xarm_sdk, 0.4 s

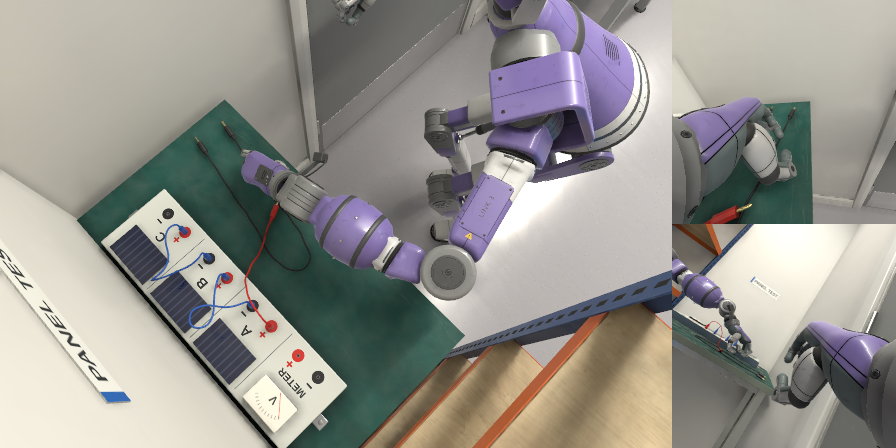R 419 -123 92, 55 61 -57, 38 42 82, 11, tips 18 29 106, 18 66 108, 6 44 74, -10 40 66. L 578 184 30, 1 -46 -89, -92 34 -18, 11, tips 18 -29 106, 18 -66 107, 6 -43 74, -10 -40 66. Base. Camera 417 655 1123, 1 -29 -96, -100 -1 -1
right.set_servo_cartesian([418.5, -123.3, 92.1, 124.7, 0.0, 137.8])
right.set_gripper_position(97)
right.move_thumb(17.8, 28.7, 106.4)
right.move_index(17.6, 65.8, 108.0)
right.move_middle(6.3, 43.7, 74.0)
right.move_ring(-10.1, 40.4, 66.1)
left.set_servo_cartesian([577.9, 184.3, 30.1, -168.4, -24.7, -115.3])
left.set_gripper_position(95)
left.move_thumb(17.8, -28.6, 106.4)
left.move_index(17.8, -65.5, 107.3)
left.move_middle(6.4, -43.1, 74.4)
left.move_ring(-10.0, -40.0, 66.1)
base.move(0.0, 0.0, 0.0)

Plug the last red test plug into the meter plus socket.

right.set_servo_cartesian([418.4, -123.3, 92.1, 124.7, 0.0, 137.9])
right.set_gripper_position(98)
right.move_index(17.4, 65.7, 107.7)
right.move_middle(6.1, 43.8, 74.3)
right.move_ring(-10.1, 40.4, 66.2)
left.set_servo_cartesian([580.2, 273.8, 54.0, -179.6, -26.2, -109.6])
left.set_gripper_position(98)
left.move_thumb(17.8, -28.1, 106.3)
left.move_index(17.7, -65.6, 107.3)
left.move_middle(6.4, -43.1, 74.5)
left.move_ring(-10.0, -40.1, 66.6)
